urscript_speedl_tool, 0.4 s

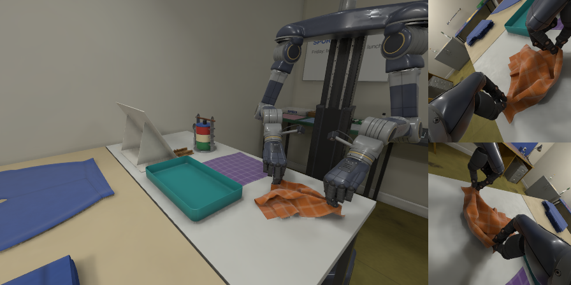R 224 352 623, 0 100 0, -10 0 -99, 0, tips 12 36 124, 23 45 124, 6 49 125, -10 43 56, -22 42 51. L 343 346 488, 0 100 0, 89 0 46, 0, tips 15 -34 123, 23 -44 124, 5 -41 122, -10 -43 56, -22 -42 51. Base. Camera 399, 0 32 95, 100 0 0

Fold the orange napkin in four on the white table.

speedl(in_tool([-0.005, 0.001, -0.019, 0.00, 0.00, 0.08]), a=5) # right
rq_move(255) # right
set_thumb([0.000, 0.000, 0.000]) # right
set_index([0.000, 0.000, 0.000]) # right
set_middle([0.000, 0.000, 0.000]) # right
set_ring([0.000, 0.000, 0.000]) # right
set_little([0.000, 0.000, 0.000]) # right
speedl(in_tool([-0.005, -0.005, -0.018, 0.00, 0.00, -0.01]), a=5) # left
rq_move(255) # left
set_thumb([0.000, 0.000, 0.000]) # left
set_index([0.000, 0.000, 0.000]) # left
set_middle([0.000, 0.000, 0.000]) # left
set_ring([0.000, 0.000, 0.000]) # left
set_little([0.000, 0.000, 0.000]) # left
set_base([0.000, 0.000, 0.000])
